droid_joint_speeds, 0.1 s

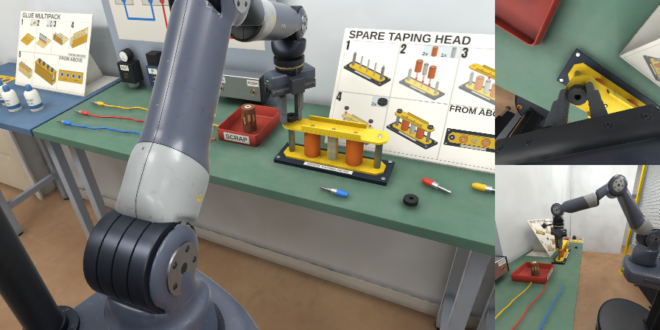R joints -20 49 58 0 73 134, 597 192 114, 0 0 -100, 91 -42 0, 29. Torso joints 470. Camera -81 -358 565, 57 61 -56, 68 -72 -9

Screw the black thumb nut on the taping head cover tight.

[0.00, 0.01, -0.01, 0.00, 0.01, 1.90, 1.00, 0.000]
